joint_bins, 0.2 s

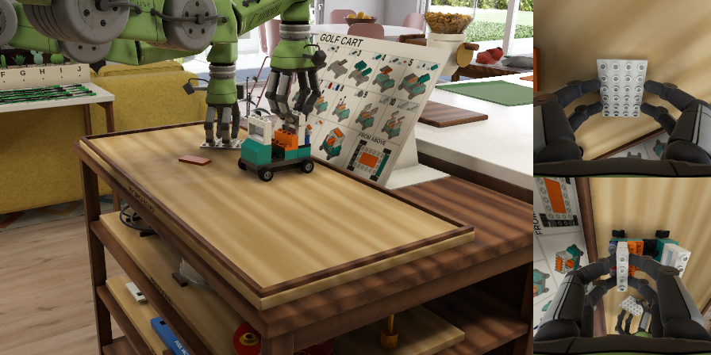R joints -19 43 26 36 131 133 -33, 642 -9 132, 0 0 -100, -100 -4 0, 9, tips 18 -12 146, 18 13 147, -18 12 146, -18 -13 146. L joints 1 13 52 31 140 118 9, 596 206 29, 0 0 -100, 65 76 0, 55, tips 18 35 135, 18 -36 135, -18 -35 135, -18 35 135. Torso joints 761. Base. Camera -14 -950 404, 50 80 -34, 85 -53 1

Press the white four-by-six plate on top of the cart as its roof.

127 129 126 128 129 127 130 0 128 128 128 128 128 128 128 128 128 128 128 128 128 129 126 128 129 127 129 112 128 128 128 128 128 128 128 128 128 128 128 128 128 128 128 128
